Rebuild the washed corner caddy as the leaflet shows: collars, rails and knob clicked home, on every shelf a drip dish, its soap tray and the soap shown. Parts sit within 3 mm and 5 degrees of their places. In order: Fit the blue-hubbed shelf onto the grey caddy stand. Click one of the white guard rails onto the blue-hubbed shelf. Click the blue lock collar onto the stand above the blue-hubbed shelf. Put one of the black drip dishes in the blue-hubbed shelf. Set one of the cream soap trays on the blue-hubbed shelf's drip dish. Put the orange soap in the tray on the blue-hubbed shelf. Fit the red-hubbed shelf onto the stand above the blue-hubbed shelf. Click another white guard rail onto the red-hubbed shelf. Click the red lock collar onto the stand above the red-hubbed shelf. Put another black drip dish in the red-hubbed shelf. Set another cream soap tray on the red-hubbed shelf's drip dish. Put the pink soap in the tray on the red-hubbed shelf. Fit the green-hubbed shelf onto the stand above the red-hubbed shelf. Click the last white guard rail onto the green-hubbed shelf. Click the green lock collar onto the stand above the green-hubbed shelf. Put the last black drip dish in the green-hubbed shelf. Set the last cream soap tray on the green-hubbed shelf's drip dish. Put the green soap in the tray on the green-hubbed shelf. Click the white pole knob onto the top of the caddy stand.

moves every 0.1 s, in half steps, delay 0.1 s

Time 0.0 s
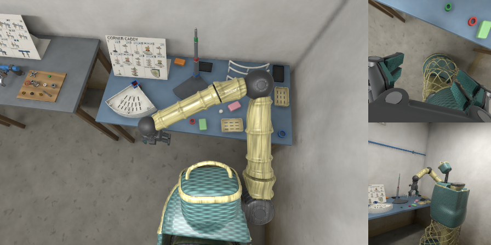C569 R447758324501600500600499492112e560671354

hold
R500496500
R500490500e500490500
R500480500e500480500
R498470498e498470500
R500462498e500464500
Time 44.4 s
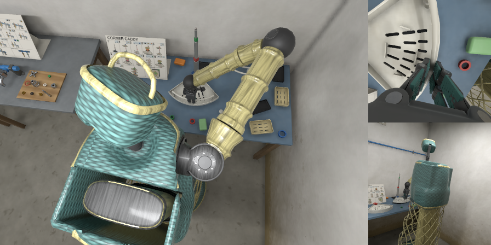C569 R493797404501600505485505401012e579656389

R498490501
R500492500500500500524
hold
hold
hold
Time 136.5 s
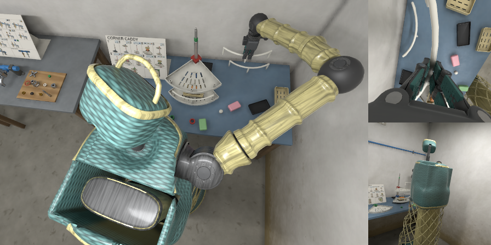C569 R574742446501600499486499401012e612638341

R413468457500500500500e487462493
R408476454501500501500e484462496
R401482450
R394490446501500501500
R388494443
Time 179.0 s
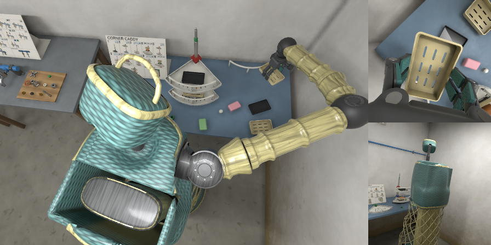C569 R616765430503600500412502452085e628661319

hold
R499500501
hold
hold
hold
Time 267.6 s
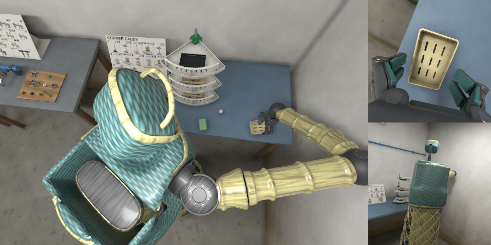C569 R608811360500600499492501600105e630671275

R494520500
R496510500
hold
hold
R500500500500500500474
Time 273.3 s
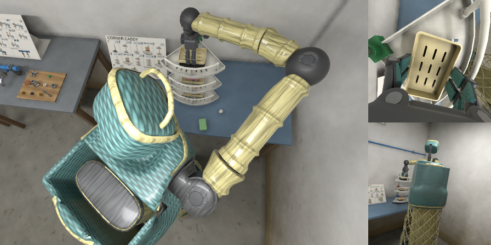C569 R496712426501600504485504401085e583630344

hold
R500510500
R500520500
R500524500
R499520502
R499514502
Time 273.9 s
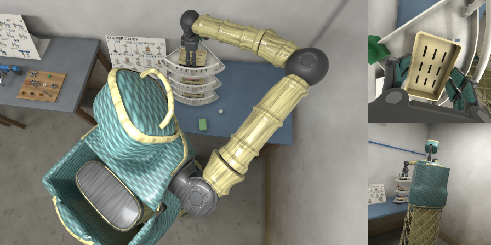C569 R496715426501600504485504401085e583632344

R500508500
R500504500
R500502500500498500513
hold
R498500499500500500500
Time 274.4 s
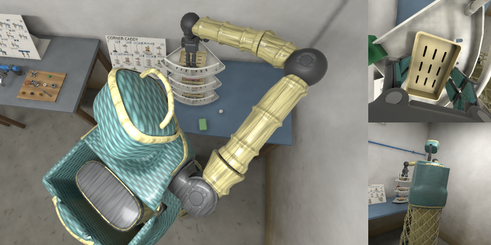C569 R496718426501600504486504401089e583633345

hold
hold
hold
R500476500
R499452497
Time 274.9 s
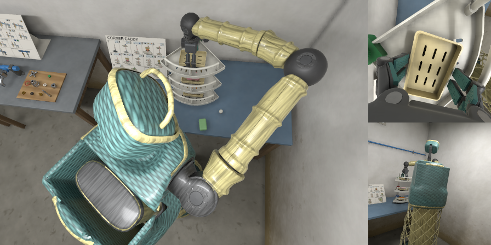C569 R496717426501600504486504401098e583633345

R499434493
R497426486500500500503
R493420465500498500500
R489422437498496499500
R484428418497494501500
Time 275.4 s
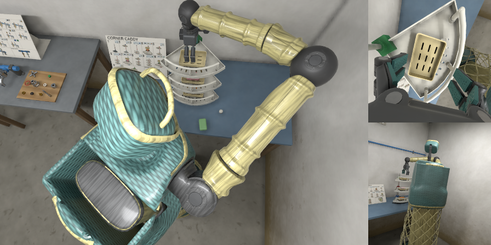C569 R495698420501600504487504401101e583624339

R482442408497492501500
R482464408497492501500
R481482410496492500500
R481508410496492500500
R483530411496492500500
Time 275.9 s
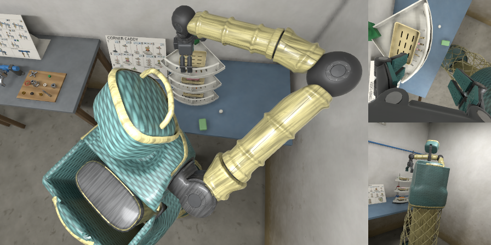C569 R490687396501600503494503400101e588615327

R483550415496492500500
R487562427497492501500e519522497
R491568442497494501500e517528505
R499574454496494500500
R504588463496492500500
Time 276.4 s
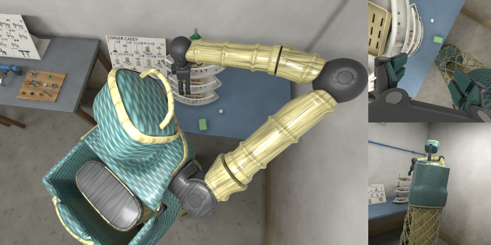C569 R487702376501600502501502400101e592618323

R511602468497492501500
R518614473497492501500
R523622477498494499500e521566522
R527626483500496500500e522572520
R528626485e520574519
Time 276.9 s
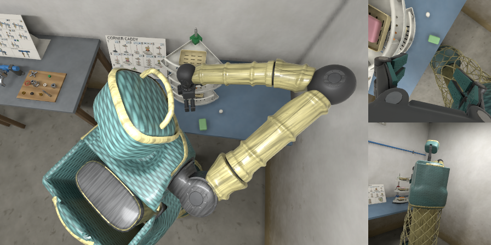C569 R491733368500600499507499400101e597632329

R529624488e518576518
R529624492e517578516
R532626496e516580513
R532624496e513582512
R533618498e512578507
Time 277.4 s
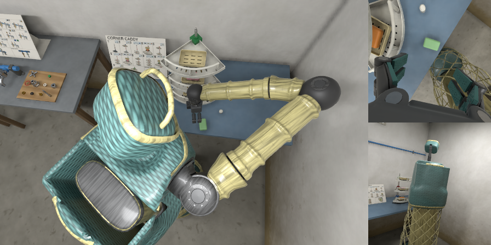C569 R500768366500600499508499400101e602653333

R530610500e509578504
R526592500e509568499
R521572502e504552500
R514548502e505532498
R508530501e503520499
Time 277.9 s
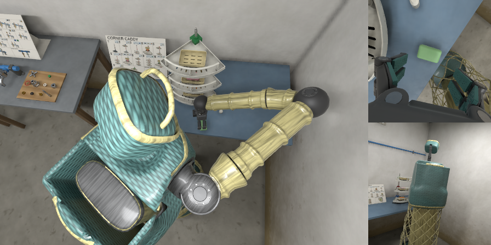C569 R507793366500600499508499400101e605673334

R504514500e500508500
Re500502500
hold
hold
R494520504
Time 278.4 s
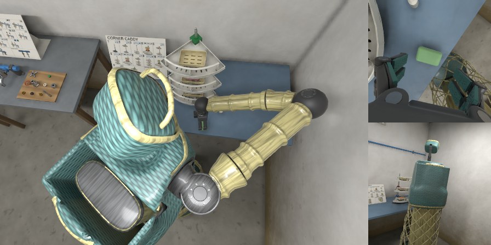C569 R507796366500600500508500400101e606675334

R492542510
R501560509e493550512
R511568505e497554501
R517564501e502544496
R514550502e502536494
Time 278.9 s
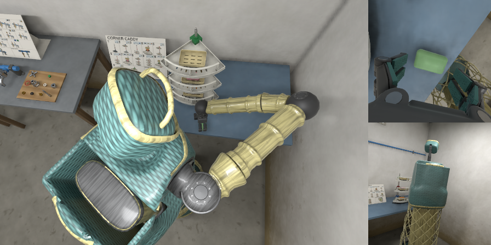C569 R508810367500600499508499400101e604685336

R508534501e502524496
R506522500
R504510502
hold
hold
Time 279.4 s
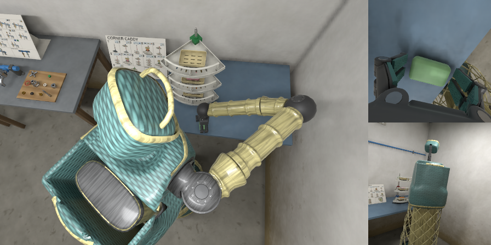C569 R510817367500600500508500400101e604690336

R498500499500500500469
hold
R500500500
hold
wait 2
R500478500
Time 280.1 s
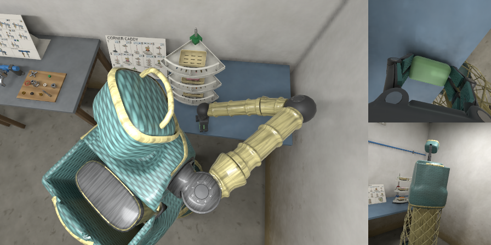C569 R510817367500600500508500400082e604690336

R500452500
R500422500500492500500e507438494
R500400500498482499500e506416492
R499382502499466497500e501392492
R498374504501450498500
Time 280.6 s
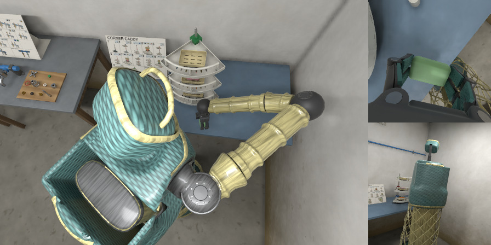C569 R511802367500600500514500401082e606677334

R498370506501442498500
R498372506498442499500e489382474
R498372506498440499500e494394463
R499372508501440498500e494402456
R497372512501440498500e496410453
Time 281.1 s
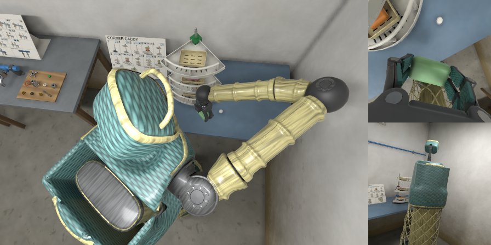C569 R510767369501600501562500421082e604645328

R497372514501440498500e496424451
R495372517501442498500e499436450
R495374522501442498500
R494376526500448500500
R493378532500458500500
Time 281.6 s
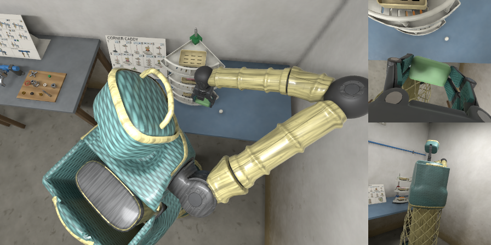C569 R509732372502600503594499466082e603625314

R491390537500476500500
R489402543
R485410557500498500500
R482414570
R478426580
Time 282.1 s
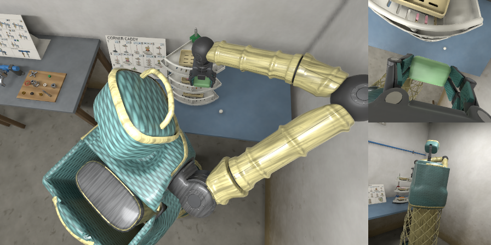C569 R507703383501600504599499486082e599615310

R478442584
R478466584
R478488584
R477514588
R477534592
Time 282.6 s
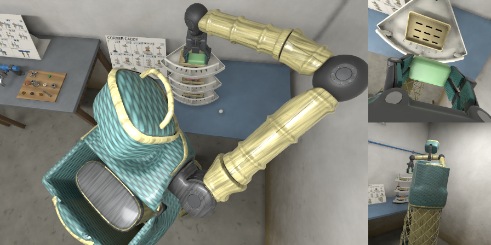C569 R501690406501600503599499486082e588612324

R479550582
R484558565
R491560537
R498558516
R500546504
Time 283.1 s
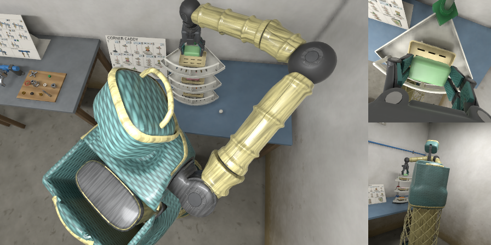C569 R496703425501600503599499486082e580621340

R500530500
R498514499
hold
hold
hold
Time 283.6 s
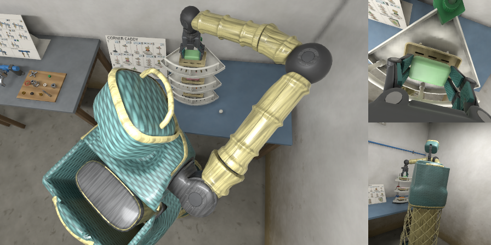C569 R496710426501600504599500486082e580624342

hold
R501502498
R501506498e496494498
R502516501e497500503
R499524502
R499524502
R500518500
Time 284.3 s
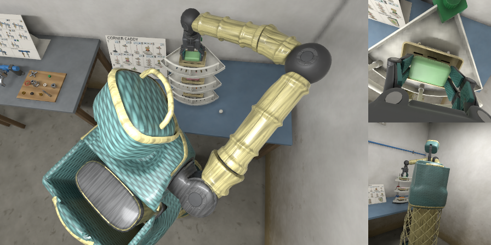C569 R496714426501600504599499486082e580625343

R500508500
R500502500501500498512
hold
hold
hold
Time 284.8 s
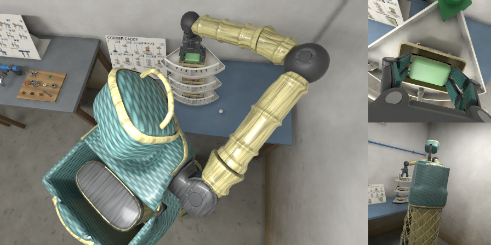C569 R496716426502600504599499486094e580626344

hold
hold
R498480499
R499458497
R500436494
R500424489
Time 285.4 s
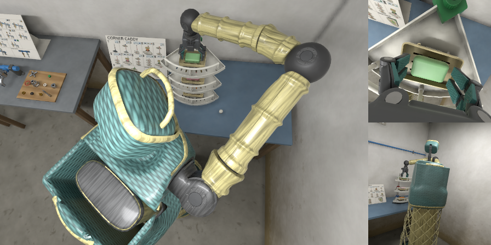C569 R496712426502600504599499486094e580624342

R508416471
R515416452500500500460
R522420440500500500460
R524430436499500502460
R524452443497500501475e526472442
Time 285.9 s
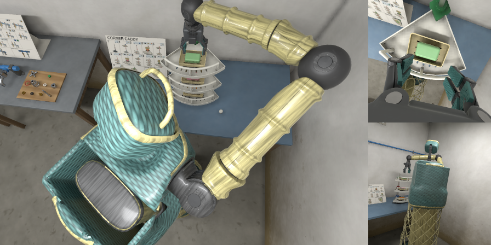C569 R499690416502600505599499486069e584614330

R521474448
R519496449
R519518449
R521544448
R521566450
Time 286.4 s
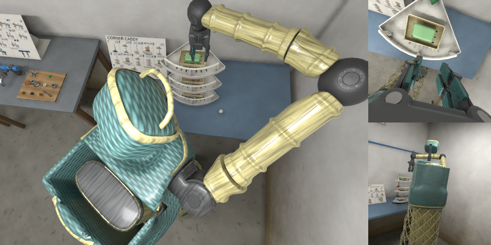C569 R505685401501600504599499486044e592610317

R518588451
R517604453500502500500
R516612457503504499500
R513614462507508499500
R514616467517516496500
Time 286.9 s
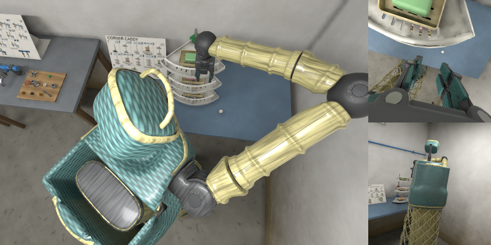C569 R511709388502600505599499484044e600619313

R515616469525524493500
R516616472529528492500e505528519
R518616477530530491500e504546536
R522618483529530488500e499566556
R524618488529530486500e496588568
